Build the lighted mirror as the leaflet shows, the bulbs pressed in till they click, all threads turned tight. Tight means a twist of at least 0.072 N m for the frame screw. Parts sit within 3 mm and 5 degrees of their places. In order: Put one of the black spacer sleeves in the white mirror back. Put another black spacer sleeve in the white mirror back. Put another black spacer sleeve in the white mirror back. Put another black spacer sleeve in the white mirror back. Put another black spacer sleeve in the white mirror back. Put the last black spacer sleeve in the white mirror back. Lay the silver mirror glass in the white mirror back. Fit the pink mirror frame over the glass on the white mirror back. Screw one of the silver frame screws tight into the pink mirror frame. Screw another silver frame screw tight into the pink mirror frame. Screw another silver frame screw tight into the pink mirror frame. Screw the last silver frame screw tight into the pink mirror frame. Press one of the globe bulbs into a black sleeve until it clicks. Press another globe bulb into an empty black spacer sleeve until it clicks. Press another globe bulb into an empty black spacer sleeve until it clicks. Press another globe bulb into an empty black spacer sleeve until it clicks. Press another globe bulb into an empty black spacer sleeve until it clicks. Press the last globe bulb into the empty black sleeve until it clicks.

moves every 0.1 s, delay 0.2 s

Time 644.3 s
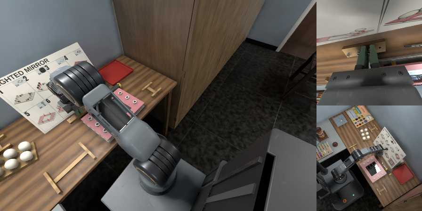C553 R387662362500600500562500578007e445568319 E445553

R511477500500490500500
R521477499500481500500
R530478499500472500500
R534480499500467500500
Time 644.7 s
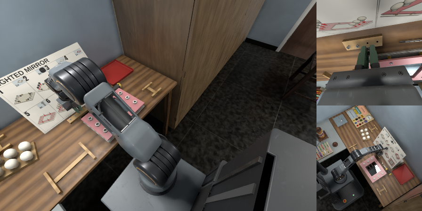C553 R390655362500600500555500584007e448565318 E445553

R537481499500465500500
R538483499500465500500
R538486499500464500500
R538491499500463500500
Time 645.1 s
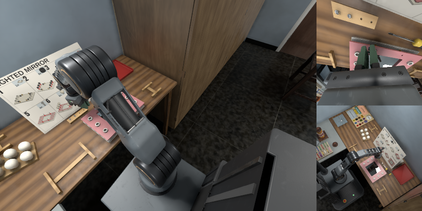C553 R404647361499600500511500599007e458554315 E445553

R537495499500464500500
R538498499500464500500
R538500499500464500500
R538500499500464499500
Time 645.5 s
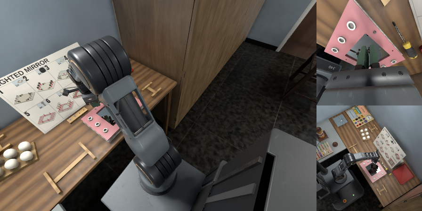C553 R420644361499600500460499592007e468547311 E445553

R537501499500464500500
R537502498500464500500
R538504498500464500500
R538505499501464500500
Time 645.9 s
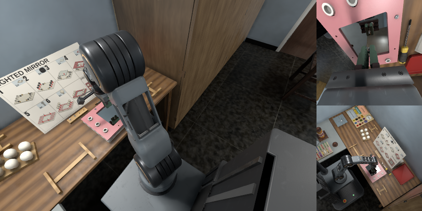C553 R436644361499600500420499560007e476542309 E445553

R538507499500464500500
R537507499500464500500
R532507499500468500500
R527507499501473500500
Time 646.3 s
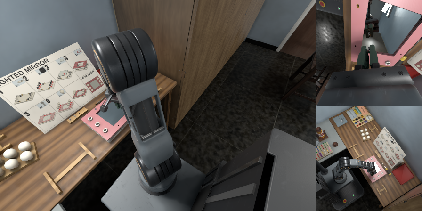C553 R451646360499600500401499512007e483540306 E445553

R518510499501482500500
R510512500500490500500
R504509500500496499500
R501504500
